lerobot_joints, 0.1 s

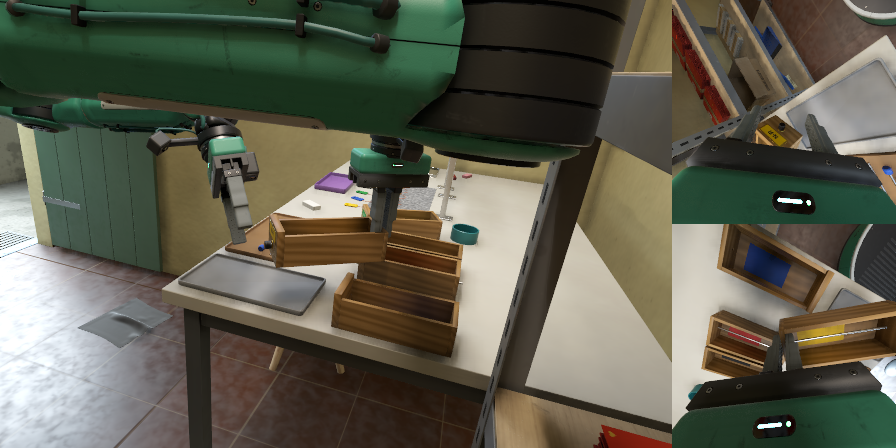R joints 91 80 -97 106 89 -85 -14, 499 -500 120, -1 0 -100, -65 76 0, 6. L joints 70 -10 -83 83 -86 64 -140, 383 -321 116, -38 -54 -75, 57 51 -65, 66. Torso joints 587. Camera -102 -657 358, 87 34 -36, 39 -92 9
{"right_j1.pos": 91.4, "right_j2.pos": 80.3, "right_j3.pos": -96.8, "right_j4.pos": 106.4, "right_j5.pos": 88.6, "right_j6.pos": -84.9, "right_j7.pos": -14.5, "right_grip.pos": 6, "left_j1.pos": 70.4, "left_j2.pos": -9.9, "left_j3.pos": -83.4, "left_j4.pos": 82.5, "left_j5.pos": -86.0, "left_j6.pos": 63.6, "left_j7.pos": -139.8, "left_grip.pos": 60, "t1.pos": 586.8}

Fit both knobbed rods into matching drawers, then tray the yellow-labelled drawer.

{"right_j1.pos": 91.4, "right_j2.pos": 80.3, "right_j3.pos": -96.8, "right_j4.pos": 106.2, "right_j5.pos": 88.9, "right_j6.pos": -85.0, "right_j7.pos": -14.7, "right_grip.pos": 0, "left_j1.pos": 70.1, "left_j2.pos": -10.8, "left_j3.pos": -83.6, "left_j4.pos": 81.0, "left_j5.pos": -85.9, "left_j6.pos": 63.6, "left_j7.pos": -140.5, "left_grip.pos": 33, "t1.pos": 586.8}
